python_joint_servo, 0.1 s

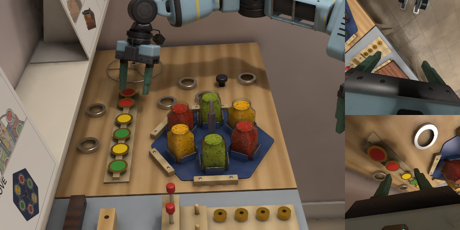R joints -38 89 67 66 108 -75 -51, 432 -713 71, 38 16 -91, -38 92 0, 61. L joints 143 7 -85 88 -66 98 -96, 431 -32 252, 0 0 -100, 0 100 0, 110. Torso joints 389. Base. Camera 1119 285 805, -52 -64 -57, -74 66 -6
right.servo_j([-0.659, 1.547, 1.170, 1.144, 1.879, -1.309, -0.885])
right.gripper.move(0.061)
left.servo_j([2.495, 0.130, -1.482, 1.536, -1.146, 1.718, -1.682])
left.gripper.move(0.110)
torso.move(0.389)
base.move(0.000, 0.000, 0.000)

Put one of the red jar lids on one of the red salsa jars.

right.servo_j([-0.705, 1.613, 1.105, 1.013, 1.979, -1.227, -0.951])
left.servo_j([2.496, 0.130, -1.482, 1.538, -1.145, 1.718, -1.681])
